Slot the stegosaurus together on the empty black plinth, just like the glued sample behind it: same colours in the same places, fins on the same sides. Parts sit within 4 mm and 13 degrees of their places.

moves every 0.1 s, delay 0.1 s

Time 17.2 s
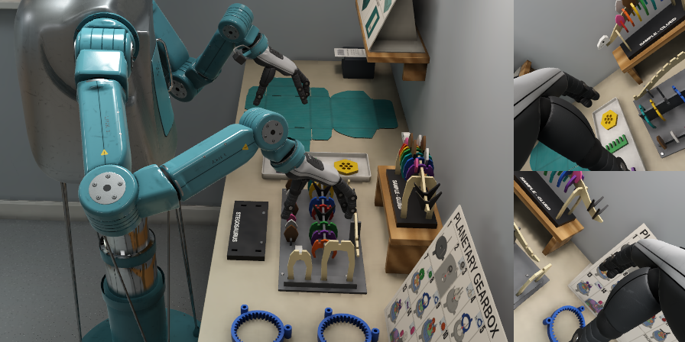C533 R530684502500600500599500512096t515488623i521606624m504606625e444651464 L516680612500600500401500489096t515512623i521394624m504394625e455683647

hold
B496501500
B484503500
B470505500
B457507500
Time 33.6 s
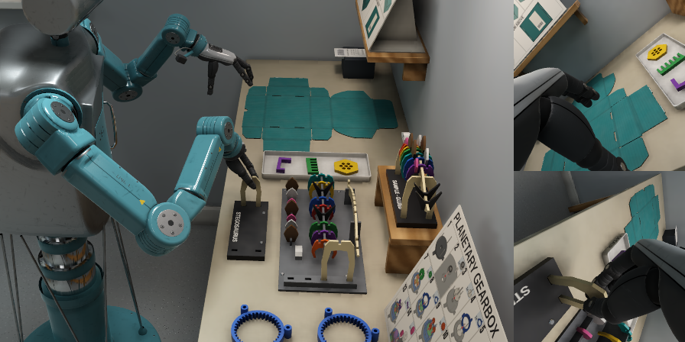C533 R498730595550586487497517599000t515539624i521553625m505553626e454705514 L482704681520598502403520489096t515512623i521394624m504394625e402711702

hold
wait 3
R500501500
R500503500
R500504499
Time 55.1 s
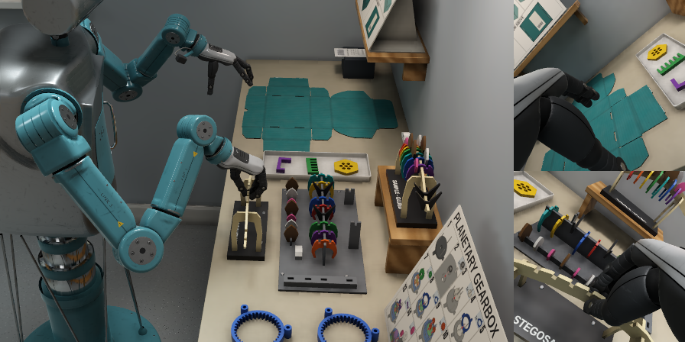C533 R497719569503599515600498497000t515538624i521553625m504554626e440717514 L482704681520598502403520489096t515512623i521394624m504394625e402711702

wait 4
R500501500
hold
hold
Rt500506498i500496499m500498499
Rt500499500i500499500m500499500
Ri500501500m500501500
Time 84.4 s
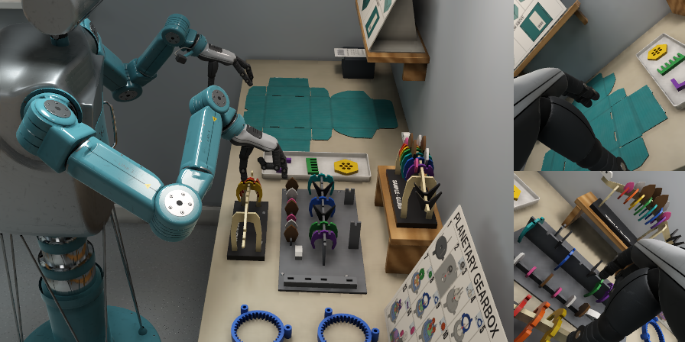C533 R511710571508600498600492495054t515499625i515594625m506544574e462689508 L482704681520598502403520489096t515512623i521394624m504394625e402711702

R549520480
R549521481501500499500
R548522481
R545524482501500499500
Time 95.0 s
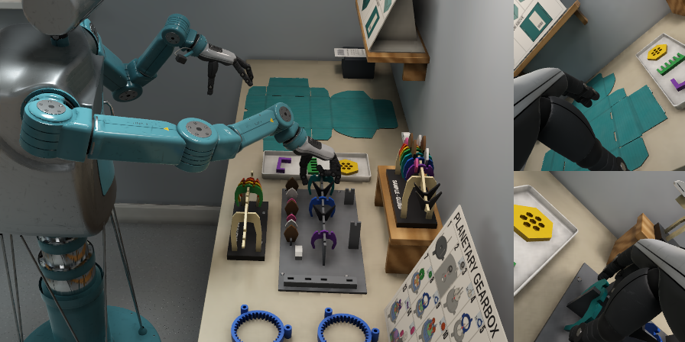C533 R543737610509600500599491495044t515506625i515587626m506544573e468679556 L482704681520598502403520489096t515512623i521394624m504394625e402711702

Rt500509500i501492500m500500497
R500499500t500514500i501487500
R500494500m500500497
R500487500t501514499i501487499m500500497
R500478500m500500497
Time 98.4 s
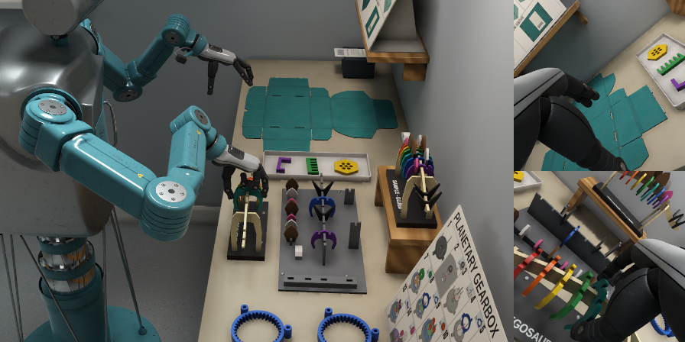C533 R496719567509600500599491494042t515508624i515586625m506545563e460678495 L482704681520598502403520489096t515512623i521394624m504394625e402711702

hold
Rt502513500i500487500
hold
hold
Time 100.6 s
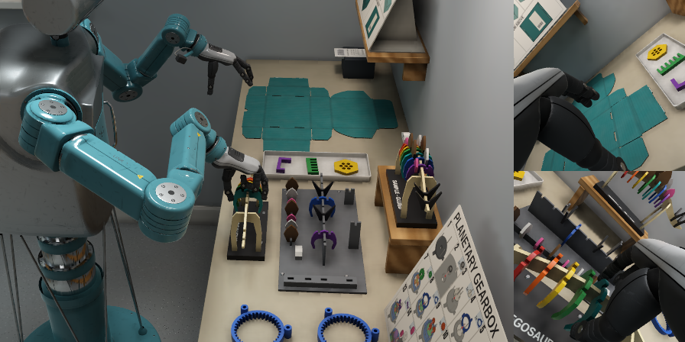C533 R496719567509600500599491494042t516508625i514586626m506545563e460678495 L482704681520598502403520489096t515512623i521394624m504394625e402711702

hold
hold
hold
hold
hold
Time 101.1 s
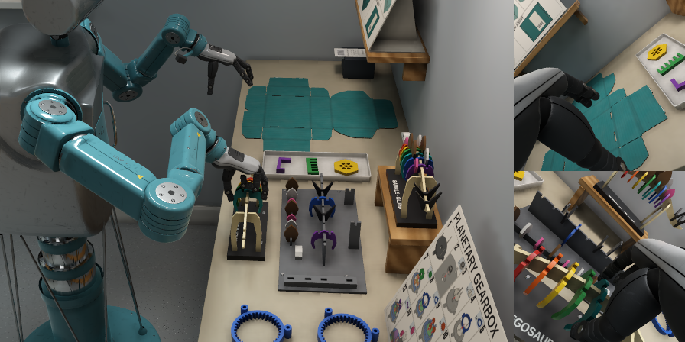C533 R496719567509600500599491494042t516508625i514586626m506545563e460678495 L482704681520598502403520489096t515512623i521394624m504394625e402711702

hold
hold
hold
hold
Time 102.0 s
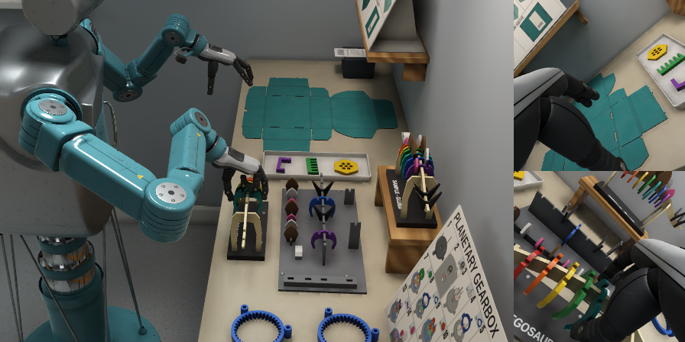C533 R496719567509600500599491494042t516508625i514586626m506545563e460678495 L482704681520598502403520489096t515512623i521394624m504394625e402711702

hold
hold
Rt499513499i502486499
hold
hold
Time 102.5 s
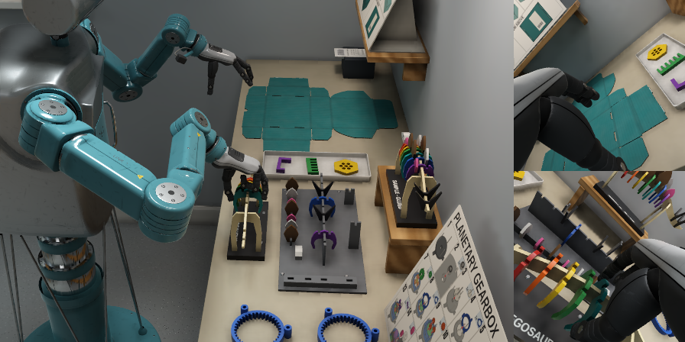C533 R496719567509600500599491494042t515508625i515586626m506545563e460678495 L482704681520598502403520489096t515512623i521394624m504394625e402711702

hold
hold
hold
hold
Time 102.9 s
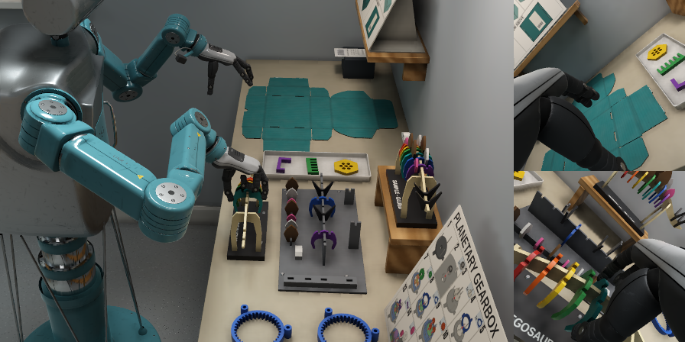C533 R496719567509600500599491494042t514508624i516586625m506545563e460678495 L482704681520598502403520489096t515512623i521394624m504394625e402711702

hold
hold
Rt502513499i501487499
hold
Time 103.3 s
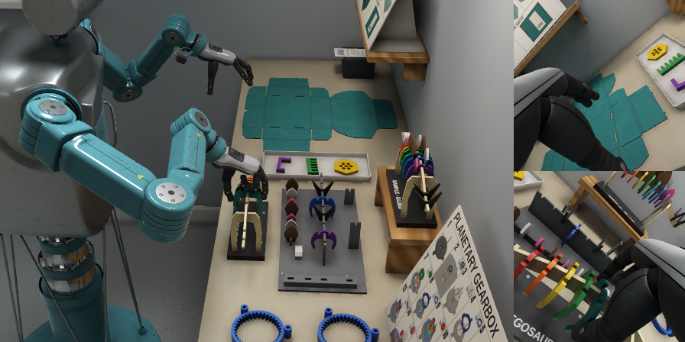C533 R496719567509600500599491494042t514508624i516586625m506545563e460678495 L482704681520598502403520489096t515512623i521394624m504394625e402711702

hold
hold
hold
hold
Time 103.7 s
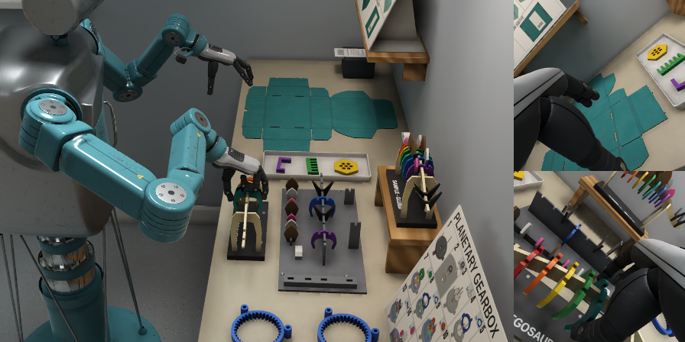C533 R496720567509600500599491494042t515508624i516586625m506545563e460678495 L482704681520598502403520489096t515512623i521394624m504394625e402711702

hold
hold
hold
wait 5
Rt502513500i500487500
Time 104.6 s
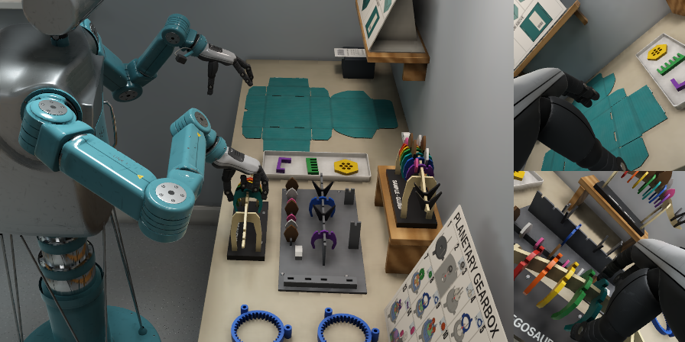C533 R496720567509600500599491494042t515508624i516586625m506545563e460678495 L482704681520598502403520489096t515512623i521394624m504394625e402711702

hold
hold
hold
hold
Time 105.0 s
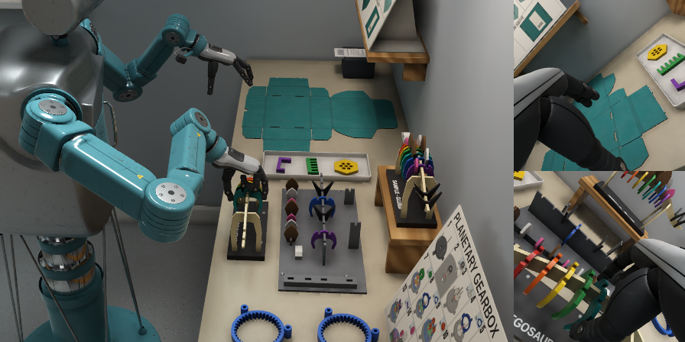C533 R496719567509600500599491494042t516508625i515586626m506545563e460678495 L482704681520598502403520489096t515512623i521394624m504394625e402711702

hold
hold
hold
hold
hold
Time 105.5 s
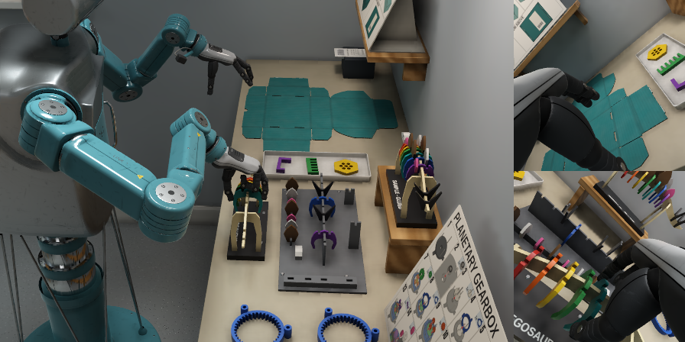C533 R496719567509600500599491494042t516508625i515586626m506545563e460678495 L482704681520598502403520489096t515512623i521394624m504394625e402711702

hold
hold
hold
hold
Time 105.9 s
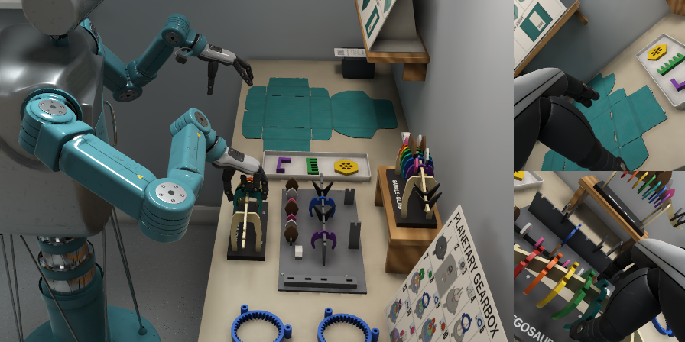C533 R496719567509600500599491494042t516508625i515586626m506545563e460678495 L482704681520598502403520489096t515512623i521394624m504394625e402711702

hold
Rt500513499
hold
hold
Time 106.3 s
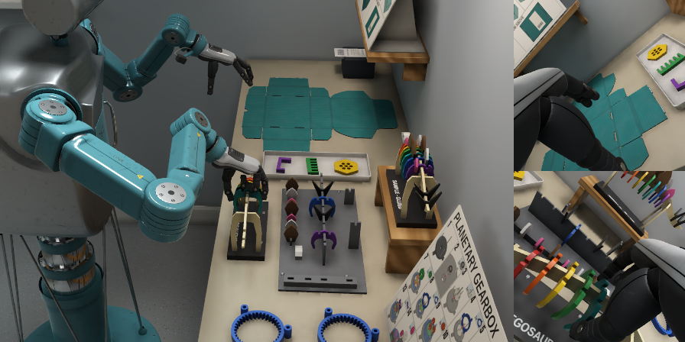C533 R496719567509600500599491494042t516508624i515586626m506545563e460678495 L482704681520598502403520489096t515512623i521394624m504394625e402711702

hold
hold
hold
hold
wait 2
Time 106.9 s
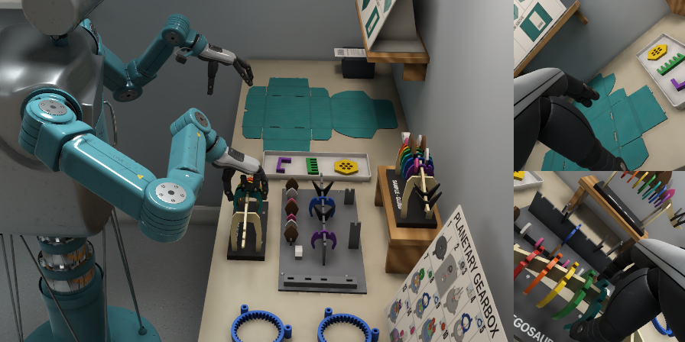C533 R496719567509600500599491494042t516508624i515586626m506545563e460678495 L482704681520598502403520489096t515512623i521394624m504394625e402711702

hold
hold
hold
hold
Rt499513499
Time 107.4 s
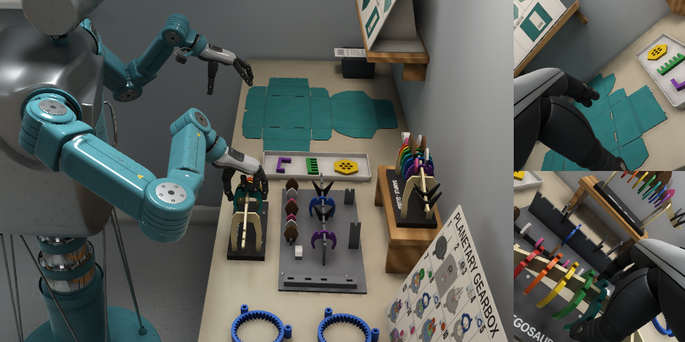C533 R496719567509600500599491494042t516508624i515586626m506545563e460678495 L482704681520598502403520489096t515512623i521394624m504394625e402711702

hold
hold
hold
hold
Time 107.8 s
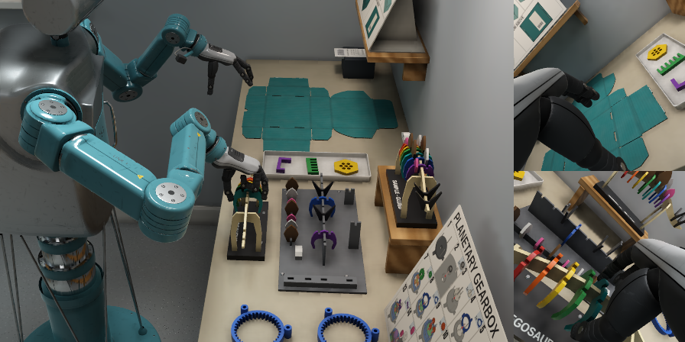C533 R496719567509600500599491494042t515508624i515586626m506545563e460678495 L482704681520598502403520489096t515512623i521394624m504394625e402711702

hold
hold
hold
hold
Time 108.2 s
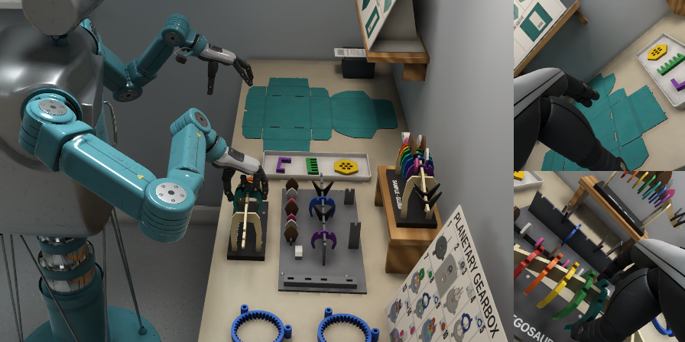C533 R496719567509600500599491494042t515508624i515586626m506545563e460678495 L482704681520598502403520489096t515512623i521394624m504394625e402711702

hold
hold
hold
hold
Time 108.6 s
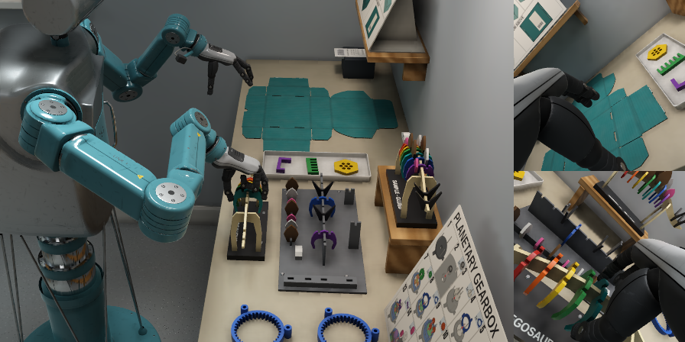C533 R496719567509600500599491494042t515508624i515586626m506545563e460678495 L482704681520598502403520489096t515512623i521394624m504394625e402711702

hold
hold
hold
hold
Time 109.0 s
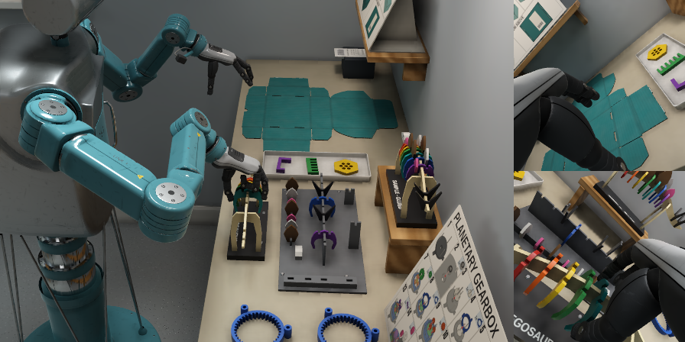C533 R496719567509600500599491494042t515508624i515586626m506545563e460678495 L482704681520598502403520489096t515512623i521394624m504394625e402711702

hold
hold
hold
hold
hold
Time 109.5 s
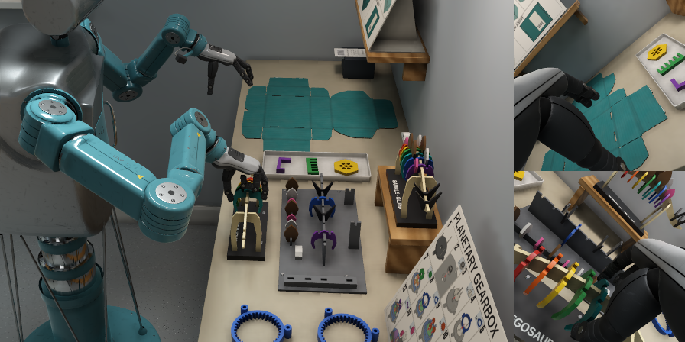C533 R496719567509600500599491494042t515508624i515586626m506545563e460678495 L482704681520598502403520489096t515512623i521394624m504394625e402711702

hold
hold
hold
Rt502513499
hold
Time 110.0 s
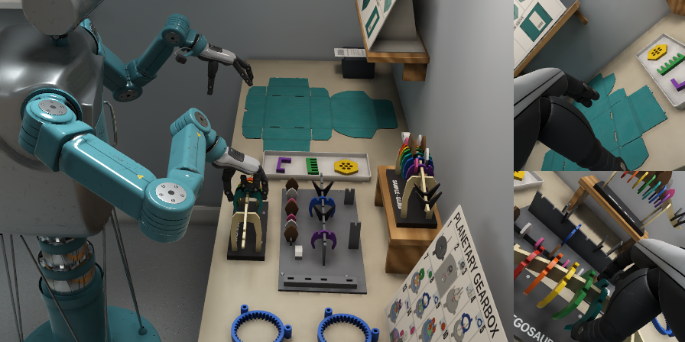C533 R496719567509600500599491494042t515508624i515586626m506545563e460678495 L482704681520598502403520489096t515512623i521394624m504394625e402711702

hold
hold
hold
hold
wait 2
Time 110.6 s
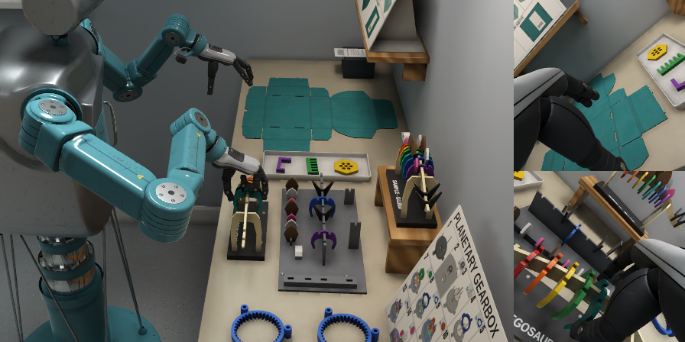C533 R496719567509600500599491494042t516508624i515586626m506545563e460678495 L482704681520598502403520489096t515512623i521394624m504394625e402711702

hold
hold
hold
Rt500511500i501489500
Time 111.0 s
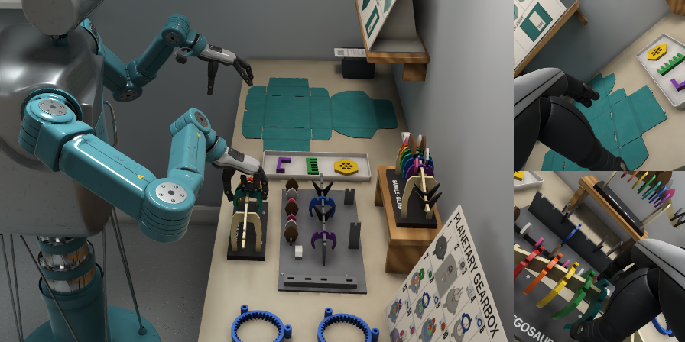C533 R496719567509600500599491494042t516508624i515586626m506545563e460678495 L482704681520598502403520489096t515512623i521394624m504394625e402711702

Rt500504500i500495500
Rt500499500i500501500
Rt500499500
Rt500499500i500502500
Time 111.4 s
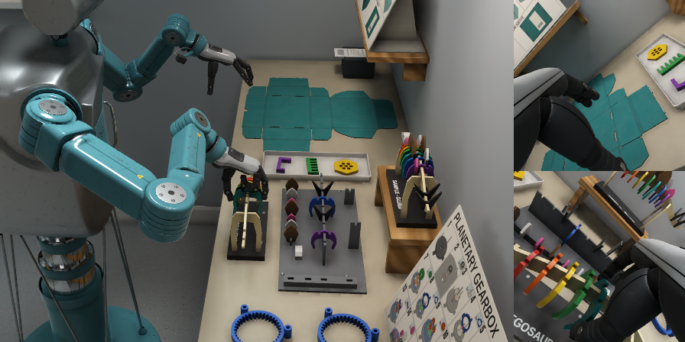C533 R496720567509600500599491494044t516507624i515588626m506545563e460678495 L482704681520598502403520489096t515512623i521394624m504394625e402711702

Rt500498500i500502500
Rt500495500i500504500m500500501
Rt500493500i500506500m500499505
Ri500504500m500498507
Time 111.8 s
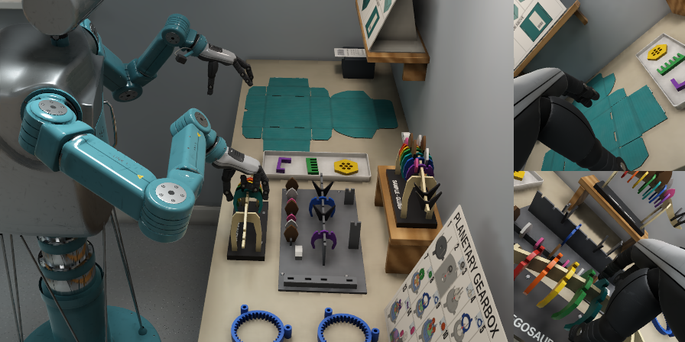C533 R496720567509600500599491494049t516503624i515591626m506545563e460678495 L482704681520598502403520489096t515512623i521394624m504394625e402711702

Rt499498500m500498508
Rm500500506
R500492500m500501504e503493501
R501482501m500501503e505488501
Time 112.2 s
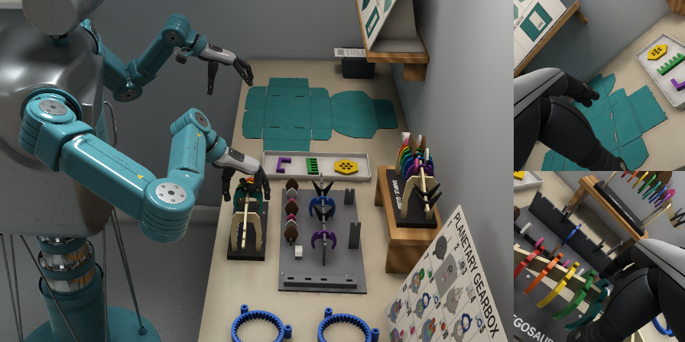C533 R496719567509600500599491494053t515500624i515594626m506543572e461677495 L482704681520598502403520489096t515512623i521394624m504394625e402711702

R508470503e507484505
R517463507e510481510
R530476513e511487516
R542499518e511497521
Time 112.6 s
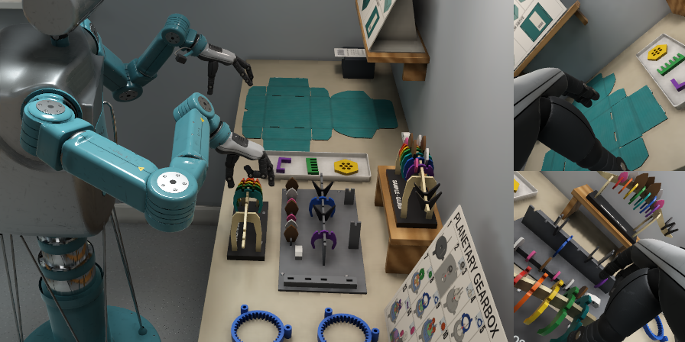C533 R501707569509600500599491494053t515500624i515594626m506544574e465671499 L482704681520598502403520489096t515512623i521394624m504394625e402711702

R549514520e510504525
R551520520500499499500e509506527
R550521520500499499500
R550522520
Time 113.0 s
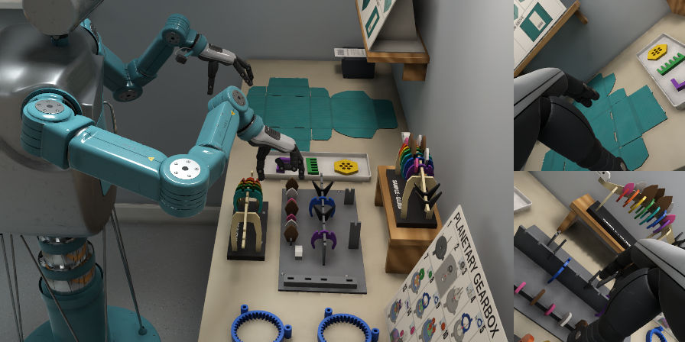C533 R521712576508600499600492495053t515500624i515594626m506544574e469672510 L482704681520598502403520489096t515512623i521394624m504394625e402711702

R547526520
R543530518
R529530512
R514527505
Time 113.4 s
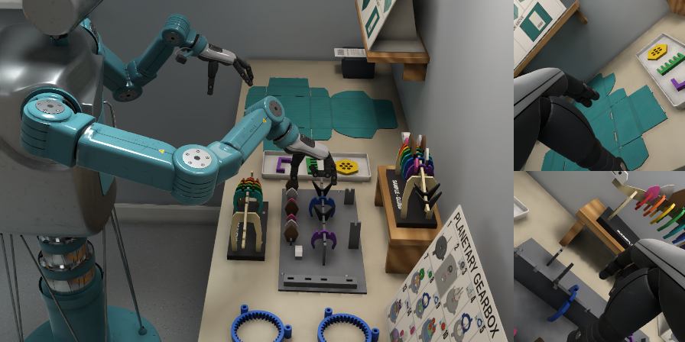C533 R540723584508600499600492495053t515500624i515594626m506544574e471676524 L482704681520598502403520489096t515512623i521394624m504394625e402711702

R504518501
hold
hold
hold
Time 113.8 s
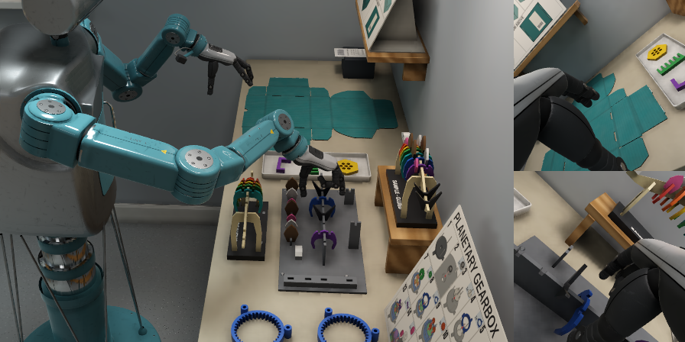C533 R542729584509600499599491495053t515500624i515594626m506544574e471679526 L482704681520598502403520489096t515512623i521394624m504394625e402711702

R500509499e500501499
R500517499
R501521500
R500519501
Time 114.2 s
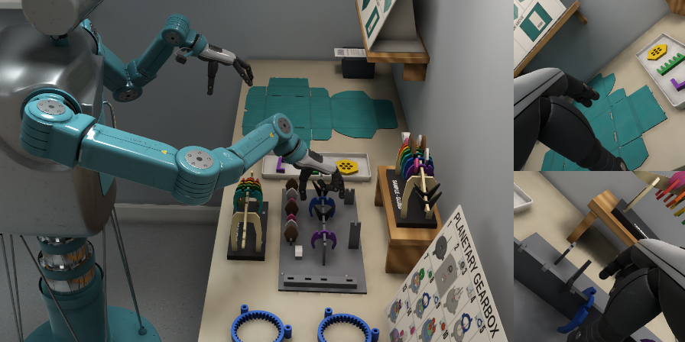C533 R542734584509600499599491495053t515500624i515594626m506544574e470680526 L482704681520598502403520489096t515512623i521394624m504394625e402711702

R499512500
hold
hold
Rt500503500i500498500
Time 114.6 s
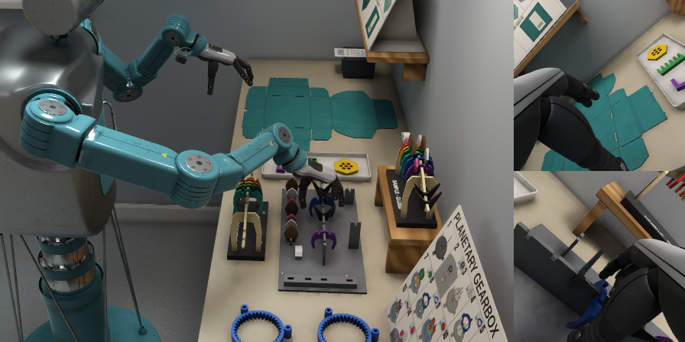C533 R542737584509600499599491495051t515502624i515593626m506544574e470682527 L482704681520598502403520489096t515512623i521394624m504394625e402711702

Rt500508500i500493500
Rt500512500i500489500
Rt500510500i500489500
Rt500503500i500498500m500500499
Rt501507500i501494500m500500497
